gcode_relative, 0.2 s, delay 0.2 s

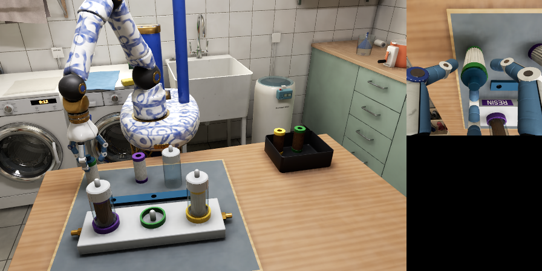R 389 -195 967, 1 0 -100, 51 86 0, 57, tips 0 -37 147, 32 18 147, -32 18 147. Base. Camera 1278 70 1507, -88 11 -47, 13 99 -2

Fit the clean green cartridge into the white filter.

G91 G1 X0.0 Y0.0 Z0.0 A0.0 B0.0 C0.0 S24.0
M100 (thumb) 0.0 1.3 -0.9
M100 (index) -0.9 -0.3 0.0
M100 (middle) 0.9 -1.1 -0.9
